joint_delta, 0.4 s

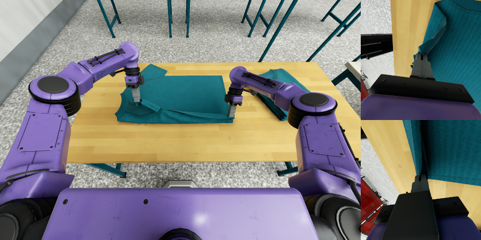R joints 84 31 66 54 -30 -114 -33, 521 -283 850, -50 -1 -87, 87 1 -50, 3. L joints 93 21 63 48 -14 -126 -22, 554 221 944, -50 0 -87, 87 0 -50, 3. Torso joints 791. Base. Head 0 60. Camera 116 0 1490, 50 0 -87, 0 -100 0

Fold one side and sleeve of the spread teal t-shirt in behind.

R509519494543494513513498 L512531495556493519512498 B509500495
